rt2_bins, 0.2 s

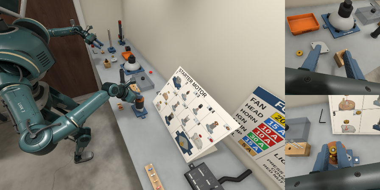R 565 -323 141, 75 19 -64, 24 -97 -1, 17. L 455 334 163, 71 -41 -57, -50 -86 0, 49. Base. Camera 377 -803 673, 28 64 -71, 93 -37 3

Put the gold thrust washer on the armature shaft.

0 128 128 125 128 128 128 221 128 128 128 128 128 128 141 128 128 128
